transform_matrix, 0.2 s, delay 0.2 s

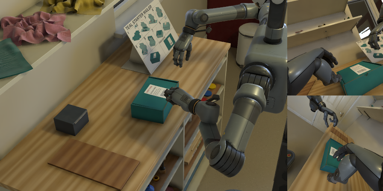R 471 -206 181, 3 4 -100, 26 96 5, 55, tips 16 11 123, 27 82 125, 6 82 124, -13 40 66. L 415 91 174, 59 -44 -67, -75 1 -66, 34, tips 17 -22 124, 26 -72 124, 6 -72 125, -13 -40 67. Base. Camera -63 1414 1248, 34 -73 -60, -92 -39 -5
right matrix: -0.965 0.260 0.031 0.471 0.261 0.964 0.041 -0.206 -0.019 0.048 -0.999 0.181; gripper: 0.055; thumb: 0.016 0.011 0.123; index: 0.027 0.082 0.125; middle: 0.006 0.082 0.124; ring: -0.013 0.040 0.066
left matrix: -0.302 -0.749 0.590 0.415 -0.896 0.011 -0.444 0.091 0.326 -0.662 -0.674 0.174; gripper: 0.034; thumb: 0.017 -0.022 0.124; index: 0.026 -0.072 0.124; middle: 0.006 -0.072 0.125; ring: -0.013 -0.040 0.067
base: 0.000 0.000 0.000

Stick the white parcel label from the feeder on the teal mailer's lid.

right matrix: -0.966 0.258 0.019 0.448 0.259 0.965 0.039 -0.236 -0.009 0.043 -0.999 0.191; index: 0.027 0.083 0.125; middle: 0.006 0.083 0.124; ring: -0.013 0.040 0.067
left matrix: -0.300 -0.749 0.590 0.414 -0.896 0.010 -0.443 0.091 0.326 -0.662 -0.675 0.174; ring: -0.013 -0.040 0.066
